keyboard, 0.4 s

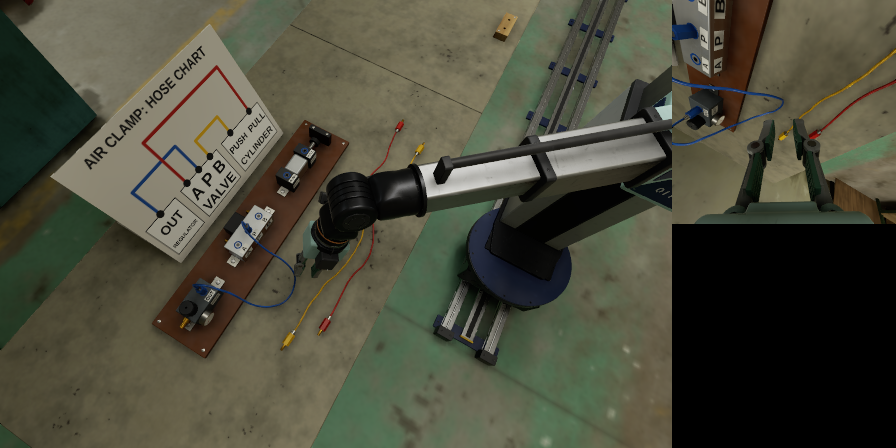R -28 691 171, -32 92 -23, 95 32 0, 24. Base. Camera 793, 4 93 36, 100 -4 0

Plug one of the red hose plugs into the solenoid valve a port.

> d18 f11 s21 k13 e9 l3
